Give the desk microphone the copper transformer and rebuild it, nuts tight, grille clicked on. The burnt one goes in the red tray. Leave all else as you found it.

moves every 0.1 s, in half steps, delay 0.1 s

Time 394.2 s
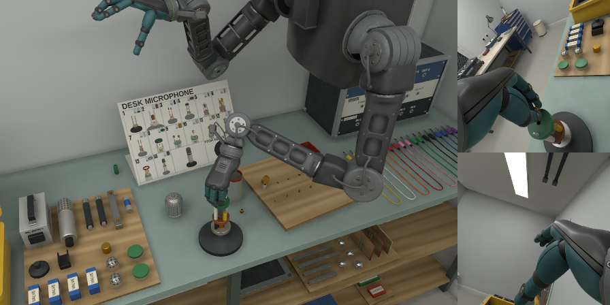C538 R439595478443557440441422481096t515488623i521606624m504606625r487607622e488656572 L496707454500600499545500590004t515463625i524444626m507445625r490460564e591674444

L499500496500570500500
L500500496500602500500i499506498r500500497e551456386
L500500496500612500500
L499500496500614500500r500499497
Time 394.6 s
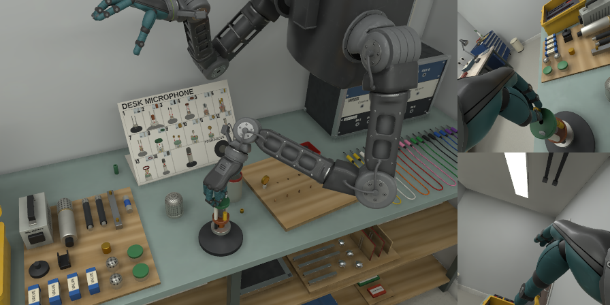C538 R439595478443557440441422481096t515488623i521606624m504606625r487607622e488656572 L496707454500600500576500565003t515463625i524445626m506446625r490460561e597670432

L499500498500616500500
L499500498503614501500e494410389
L499500498503608501500t500487495r500499498
L499500498502602499500
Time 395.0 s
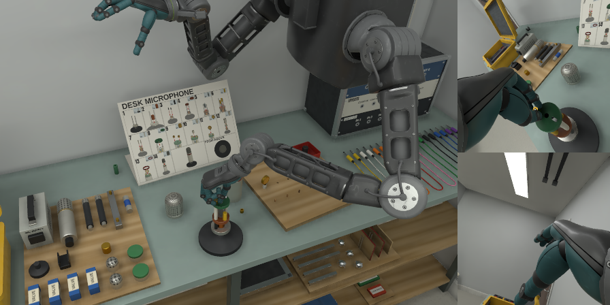C538 R439595478443557440441421481096t515488623i521606624m504606625r487607622e488656572 L496707454500600499598500483003t515463625i524445626m506446625r490459558e598651404

L498500501502600499500
L498500501502598499500r500499499e433438455
L498500501503598501500e426448470
L497500499502598499500
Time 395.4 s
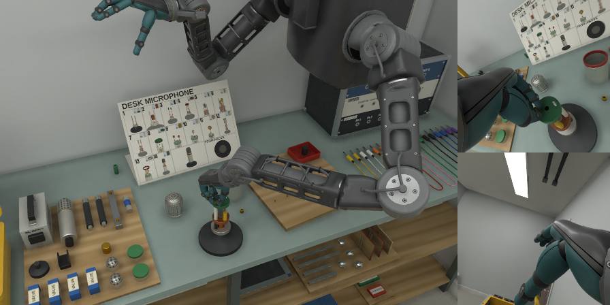C538 R439595478443557440441421481096t515488623i521606624m504606625r487607622e488656571 L495707454500600499571499430003t515463624i524445625m506446625r490458556e590642397

L496500501502602499500
L496500501502608499500
L497500503502614499500
L497500503500616500500
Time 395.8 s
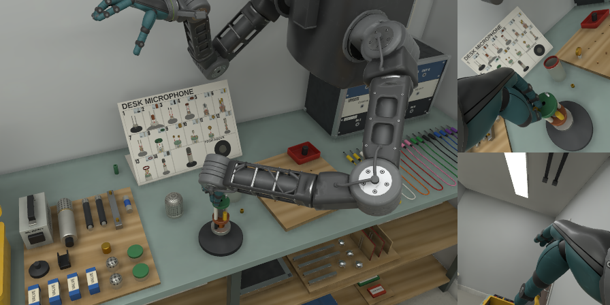C538 R439595478443557440441422481096t515488623i521606624m504606625r487607622e488656572 L495707453500600500509500400002t515463624i524445626m506446625r490457556e575639398

L499500503500614500500
L500500504500612500500e407486542
L500500504499584498500
L499500503499542498500
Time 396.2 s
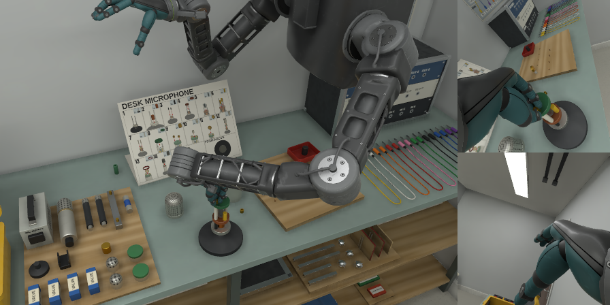C538 R439595478443557440441421481096t515488623i521606624m504606625r487607622e488656572 L495707454500600501436500423003t515463624i524445626m506446625r490457556e556639406

hold
hold
L501500502500496500500t500489497
L501498502500494500500t500495499i499503499m500502499
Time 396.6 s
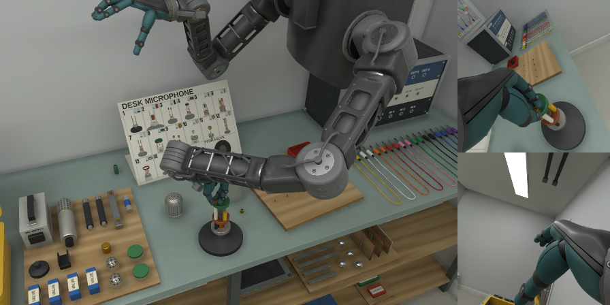C538 R439595478443557440441421481096t515488623i521606624m504606625r487607622e488656572 L495707454500600500423501436003t515463624i524445626m506446625r490457556e552638408

L501498502500492500500t500501500i500499500m500499500
L499498503500484500500t500502500i500497500m500497500
L499498503500452500500t500504499i500495500m500495500
L500498500500418500500t500506499i500493499m500493500r500501503
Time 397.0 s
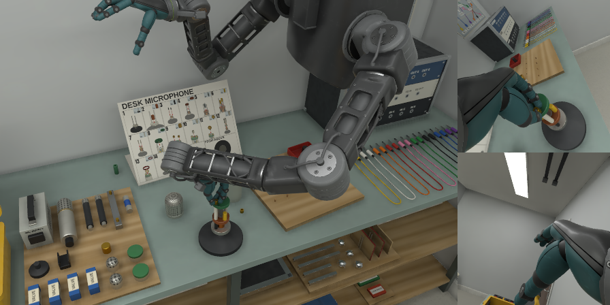C538 R439595478443557440441422481096t515488623i521606624m504606625r487607622e488656572 L495706454500600500427501431006t515465625i524443626m506445625r490457556e553638407

L503500497500398500500i500493499r500501505
L503500497500392500500t500502500i500497500r500501505e591502459
L501500497500392500500r500501506
L501500497500392500500r500501505
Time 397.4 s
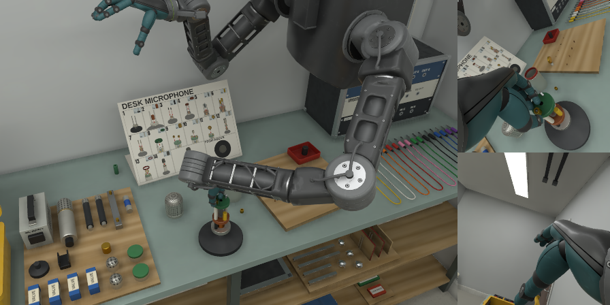C538 R439595478443557440441422481096t515488623i521606624m504606625r487607622e488656572 L495706454500600500483500402019t515470624i524436625m506438625r490458560e568640400

L502502499500394500500r500501504
L503500501501396502500i500501500e581504488
L501500502501400502500r500500501e582534513
L501500502501404502500r500500501e580556536
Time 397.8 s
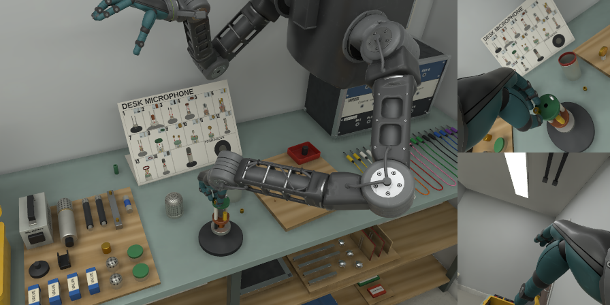C538 R438595478443557440441422481096t515488623i521606624m504606625r487607622e488656572 L495706453501600500560499420017t515470624i524437625m506438625r490460565e589641396

L502502499501404502500
L501500497498402501500
L499500498498400501500e538568565
L498500501498396501500
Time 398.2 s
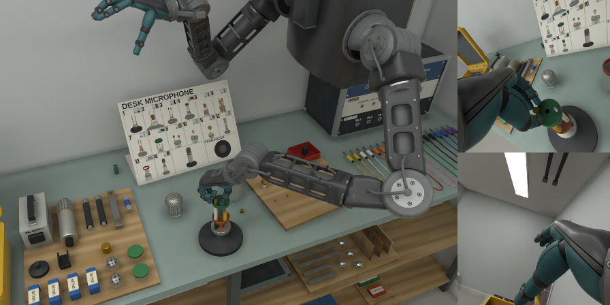C538 R439595478444557440441422481096t515488623i521606624m504606625r487607622e488656572 L496706453501600501594499467017t515470624i524437625m506438625r490460566e598649403

L501500502498392501500
L500498500498390501500
L500500500498390501500
L500500500498390501500e460558618
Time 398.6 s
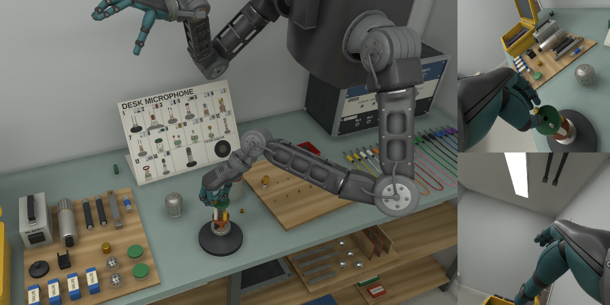C538 R439595478443557440441422481096t515488623i521606624m504606625r487607622e488656572 L496706454501600501593499538017t515470624i524437625m506438625r490460566e600665422

L501500502497404499500
L501502502497430499500
L503504501497460499500
L502502499497482499500
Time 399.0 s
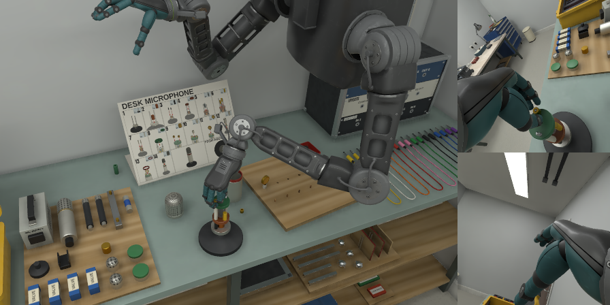C538 R438595478443557440441422481096t515488623i521606624m504606625r487607622e488656572 L496707454500600501551499586017t515470624i524437625m506438625r490460566e593674442

hold
hold
hold
Lt500496500i500505500m501505500
hold
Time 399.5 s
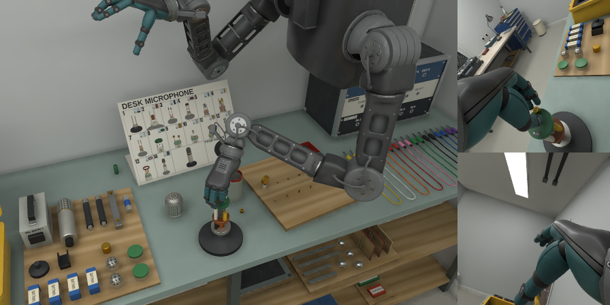C538 R439595478443557440441422481096t515488623i521606624m504606625r487607622e488656572 L496707454500600500544500590017t515470624i524437625m506438625r490460566e591675445

Lt500496500i500505500m500505500
Lt500496500i500506500m500505500
Li500506500m500505500
Lt500498500i499501499m500505500
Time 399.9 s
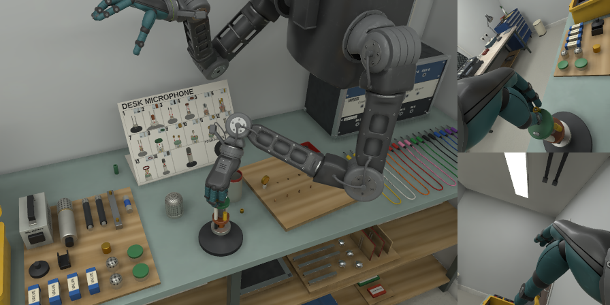C538 R439595478443557440441422481096t515488623i521606624m504606625r487607622e488656572 L496707454500600500544500590007t515465624i524443626m506443625r490460566e591675445

Lt501497499i499502499m500501499
Lt501492497i498504498m499502497r500500498
Lr500500497
Li499506498m500504498
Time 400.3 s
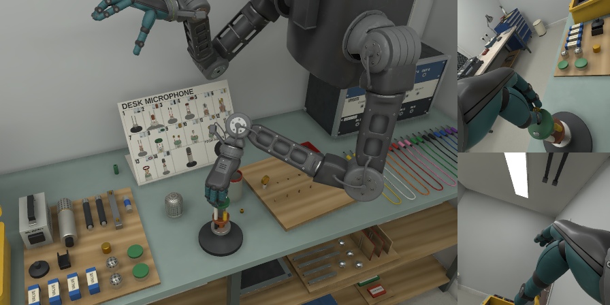C538 R439595478443557440441422481096t515488623i521606624m504606625r487607622e488656572 L496707454500600500545500590005t515464624i524444626m506445625r490460565e591675445

L499500498500520500500r500500497
L499500498500562500500t501493498r500500497
L499500498500596500500e546462392
L499500498500610500500r500500497
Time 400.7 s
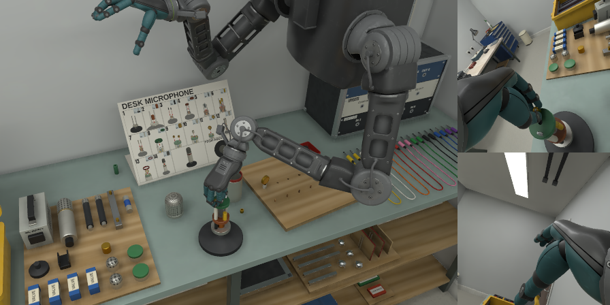C538 R439595478443557440441422481096t515488623i521606624m504606625r487607622e488656572 L496707454500600500573500568004t515464624i524445625m507446624r490460561e597671434

L499500498500614500500t500491497
L500500500500616500500t500490497i498505498r500499497
L500500500502612499500t500489497i498506498m499503499
L498500501502608499500r500499498
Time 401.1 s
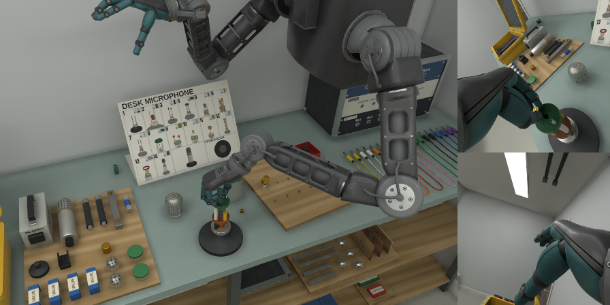C538 R439595478443557440441421481096t515488623i521606624m504606625r487607622e488656572 L496707454501600499600499496003t516463624i524444626m506446624r490459558e600657410

L497500499502604499500r500499498
L497500499502600499500r500499499
L498500501502596499500e436434450
L498500501502596499500e425440462
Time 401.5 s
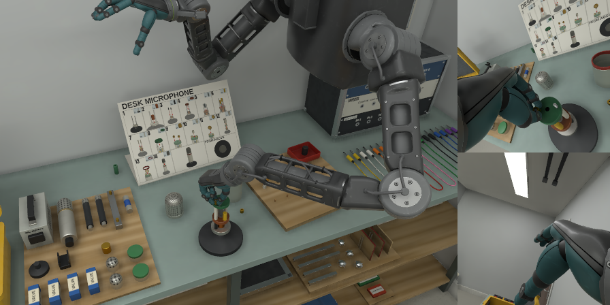C538 R439595478443557440441421481096t515488623i521606624m504606625r487607622e488656572 L495707453501600499579499439003t516463624i524444626m506447625r490458556e594647400

L497500499502598499500
L498500501502602499500
L498500501502608499500
L498500501502612499500
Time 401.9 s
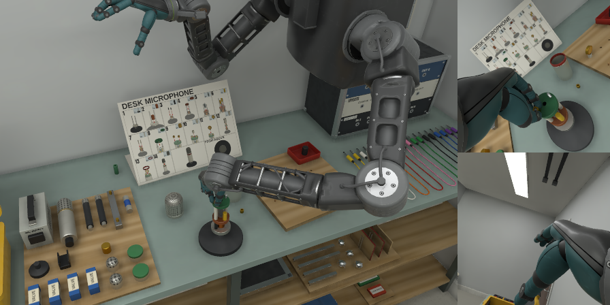C538 R439595478443557440441422481096t515488623i521606624m504606625r487607622e488656572 L495707453500600500512500401002t516463624i524444626m506446625r490458556e576640398

L499500503499614498500t499490497i498508497m500504499r500499499
L499500503499614498500
L499500503499614498500e403488544
L498500501499590498500
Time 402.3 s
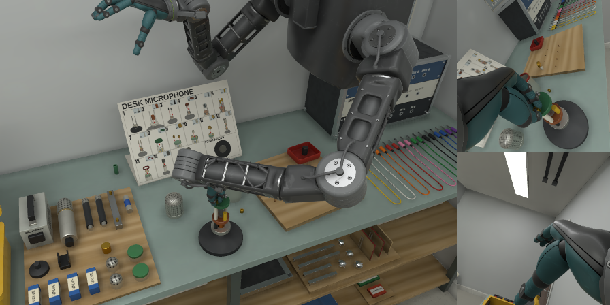C538 R439595478443557440441421481096t515488623i521606624m504606625r487607622e488656572 L495707454500600501446500416002t515463624i524445626m506447625r490457555e562640404

L498500501497548499500
L500500500497516499500
L500500500
hold
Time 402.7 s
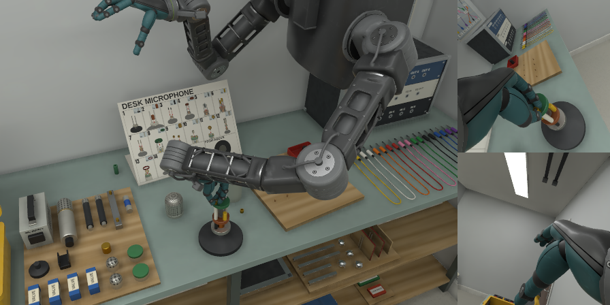C538 R439595478443557440441421481096t515488623i521606624m504606625r487607622e488656571 L495707454500600500423500437002t515463624i524444626m506447625r490457555e552638408

L500500500500498500500t499492497i499506498m500502498
L500500500500496500500t500497499i500502499m500501499
L500500500500494500500t500501500i500499500m500499500
L500498500500492500500t500503500i500497500m500497500
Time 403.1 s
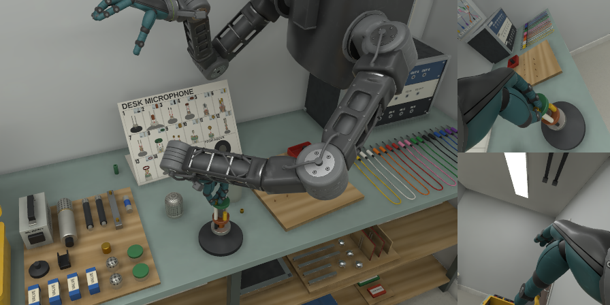C538 R439595478443557440441422481096t515488623i521606624m504606625r487607622e488656571 L495707454500600500424500435004t515464624i524443626m506446625r490457555e552639408

L500498500500484500500t500505500i500495500m500495500
L500498500500452500500t500507500i500493499m500491500r500502504
L502500499500418500500t500503500r500503506
L503500497500398500500i500498500m501496500r500502508
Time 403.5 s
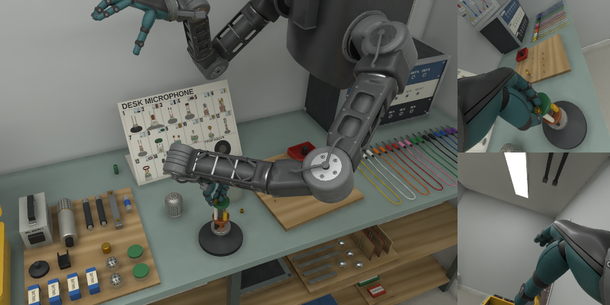C538 R438595478443557440441422481096t515488623i521606624m504606625r487607622e488656571 L495706454500600500441500420016t515469624i524438625m506439625r490458557e555639406

L501500497500392500500e591500459
L500500500501392502500r500500504
L502500499501392502500r500500503
L502500499501394502500
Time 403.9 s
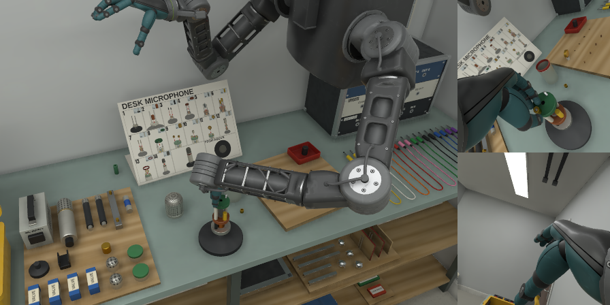C538 R438595478443557440441422481096t515488623i521606624m504606625r487607622e488656572 L495706453500600499511499401017t515469624i524437625m507437625r490459564e572640399

L503500501501396502500e580506491
L501498502501400502500e581536516
L501500504501404502500e579558538
L500500500501404502500
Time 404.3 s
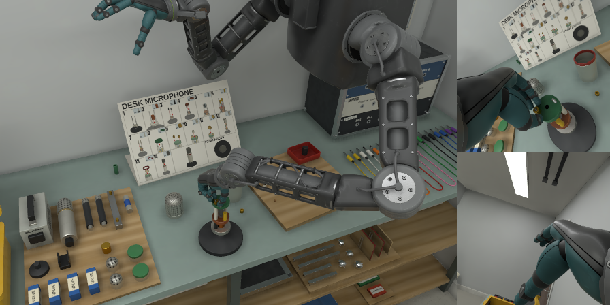C538 R439595478444557440441422481096t515488623i521606624m504606625r487607622e488656572 L495706453501600500573499432017t515469624i524437625m507437625r490459566e589642397

L499500498501402502500e551558553
L499498498499400503500
L499500503498396501500
L499500503498392501500
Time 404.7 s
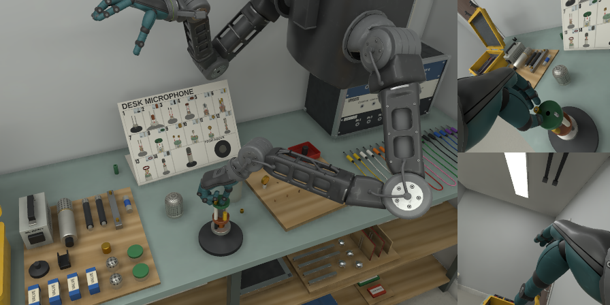C538 R439595478444557440441422481096t515488623i521606624m504606625r487607622e488656572 L496707453501600501600499492017t515469624i524437625m507437625r490459566e600654408

L500500500498390501500
L502500499498390501500
L500498500498390501500e459556621
L499500503497404499500
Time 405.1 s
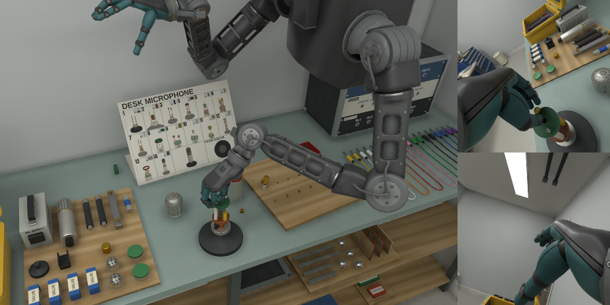C538 R439595478443557440441422481096t515488623i521606624m504606625r487607622e488656572 L496707454500600501578499562017t515469624i524437625m507437625r490459566e600669429

L500502504497430499500
L501504502497460499500
L502502499497482499500
hold
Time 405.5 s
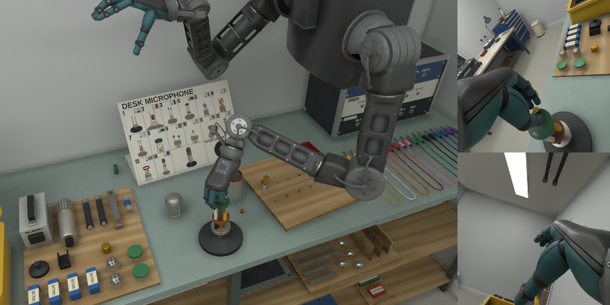C538 R439595478443557440441422481096t515488623i521606624m504606625r487607622e488656572 L496707454500600500545500589017t515469624i524437625m507437625r490459566e592675446

L500500500500500500500
hold
hold
Lt500496500i500505500m500504500
Lm500505500
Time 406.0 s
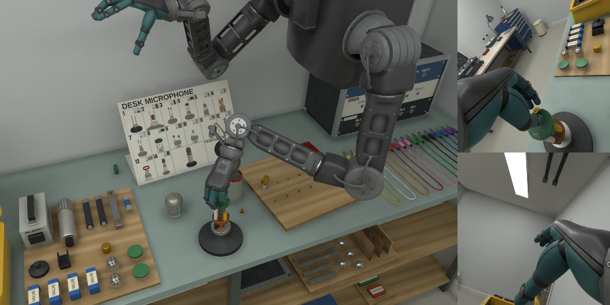C538 R439595478443557440441422481096t515488623i521606624m504606625r487607622e488656572 L496707454500600500544500590017t515469624i524437625m507437625r490459566e592675446

Lt500496500i500506500
Lt500501500i500506500m500505500
Li500506500m500505500
Li499506500m500505500
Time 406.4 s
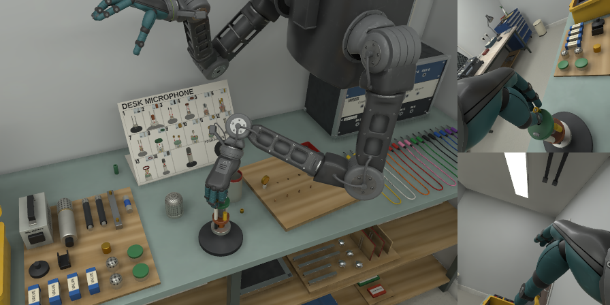C538 R439595478443557440441422481096t515488623i521606624m504606625r487607622e488656572 L496707454500600500544500590009t515466624i524443626m507442625r490459566e592675446

Li499501499m500505500
L501500502t500497499i499504498m500501499
Lt500492498i499505497m499502498r500500498
Lr500500497
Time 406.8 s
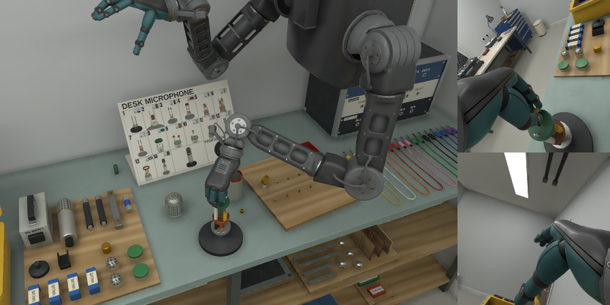C538 R438595478443557440441422481096t515488623i521606624m504606625r487607622e488656572 L496707454500600500544500590007t515468624i524445626m507447626r490459566e592675446

L501500502500504500500t501493498i498506498
L500500500500540500500m500502499r500500497
L499500498500582500500r500500497e542472409
L501500497500608500500t501494498
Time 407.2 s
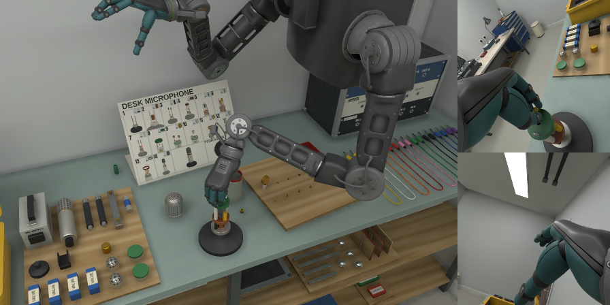C538 R438595478443557440441421481096t515488623i521606624m504606625r487607622e488656572 L496707454500600500553500585004t515465624i524446626m506447624r490459563e594674444

L501498497500612500500t500492498r500500497
L500498500500614500500t500491498i498507498e525426375
L500500500502614499500t500491497i498508497m500502499r500499497
L500500500502610499500i498509497
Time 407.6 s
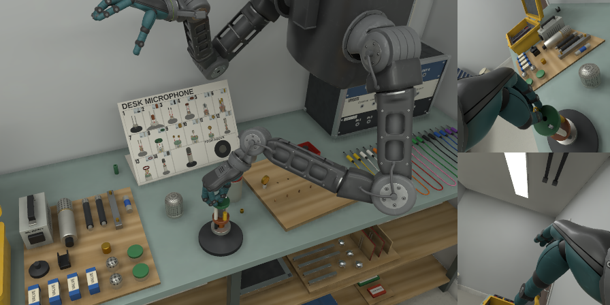C538 R439595478443557440441422481096t515488623i521606624m504606625r487607622e488656572 L496707454500600499599500515003t516464624i524445626m506447624r490459559e601659414

L500500500502606499500t500491497i498510497m500503499r500499498
L500498500503602501500r500499498
L500498500503598501500
L501500502502598499500e432444457
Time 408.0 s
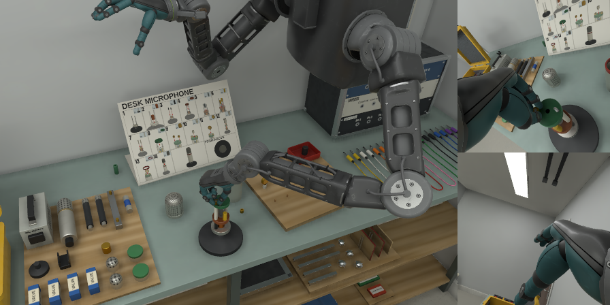C538 R438595478443557440441421481096t515488623i521606624m504606625r487607622e488656572 L495707454500600499588499453002t515464623i524446626m506447624r490458557e596648402

L500500500501600497500e420454471
L499500498501602497500
L500500500502606499500t501490497i498508497m500504498r500499500
L500500500500612500500
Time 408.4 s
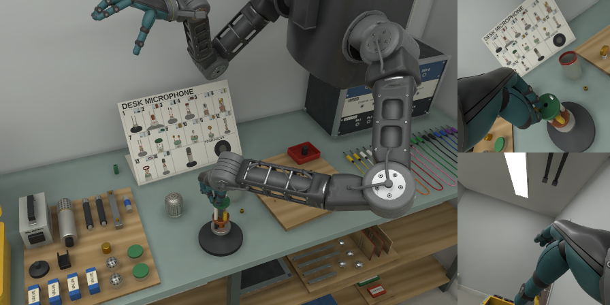C538 R438595478443557440441421481096t515488623i521606624m504606625r487607622e488656571 L495707454500600500538499408002t515464623i524446626m506447624r490458556e582640397

L498500501500614500500
L498500501500614500500e401494538
L500500500500614500500
L500500500500604500500
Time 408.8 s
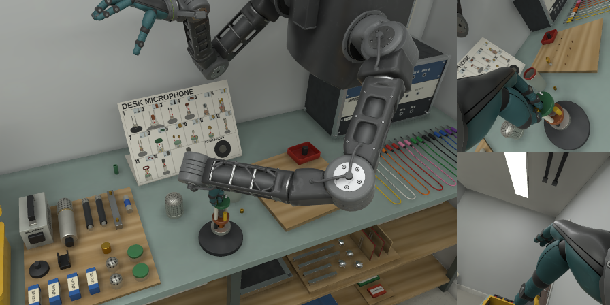C538 R439595478443557440441421481096t515488623i521606624m504606625r487607622e488656571 L495707454500600501462501408002t515464624i525447626m506448624r490457556e563641403

L500500500498564501500
L500498500498524501500
hold
Lt501493498i498506497m500502499
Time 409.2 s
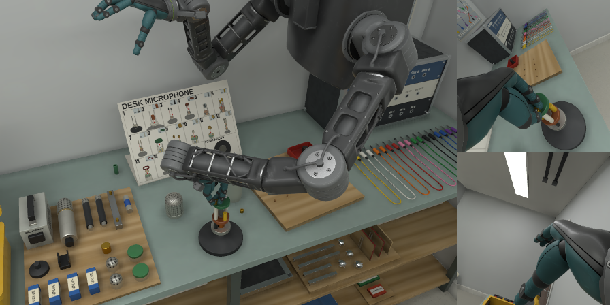C538 R439595478443557440441422481096t515488623i521606624m504606625r487607622e488656571 L495707454500600500423500436002t515464624i525447626m506448624r490457556e553639408

Li498506498
L500500500500498500500t500497499i499503499m500501500
L500500500500494500500t499500500i500500501m500499500
L500498500500492500500t500502500i500498500m500498500
L499498498500490500500t500504500i500496500m500496500
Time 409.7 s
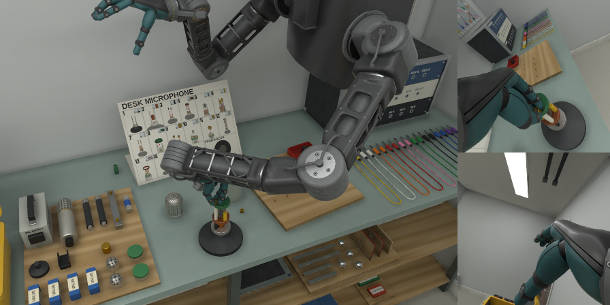C538 R439595478443557440441422481096t515488623i521606624m504606625r487607622e488656571 L495707454500600500424500435004t515465624i525446627m506447625r490457556e553639408

L499498498500468500500t500506500i501487500m500491500r500501503
L499498498500430500500i500488499m500490500r500502506e551502470
L502498499500404500500t500500501i498494498r500503507
L504500499500394500500i498501499m500498501r500502506
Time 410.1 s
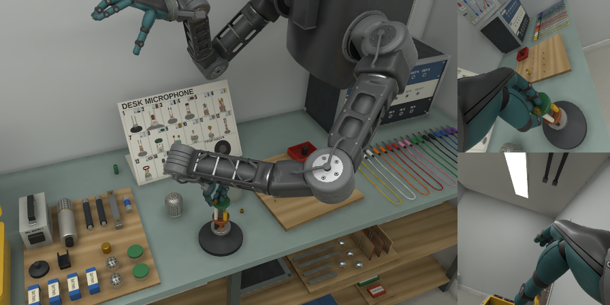C538 R438595478443557440441422481096t515488623i521606624m504606625r487607622e488656571 L495706454500600500442500418019t515471624i526435627m506439625r490458559e558640405

L502500499500392500500t500498500i499503500r500501504
L502500499500392500500r500500503
L502500499501392502500
L503500501501392502500i500501500
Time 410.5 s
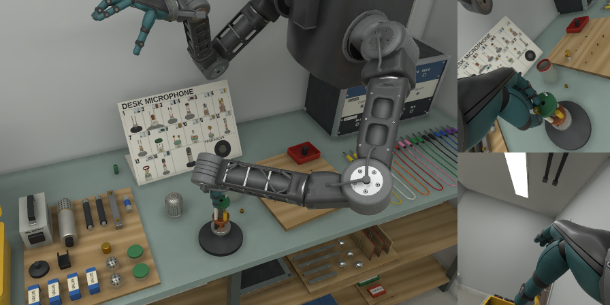C538 R439595478443557440441422481096t515488623i521606624m504606625r487607622e488656572 L495706453501600499522499402017t515469624i524436626m506437625r490460565e580640397

L501500502503394501500e586526507
L499498503501398504500e585558538
L501502502501400502500
L500500500499398503500e556562556
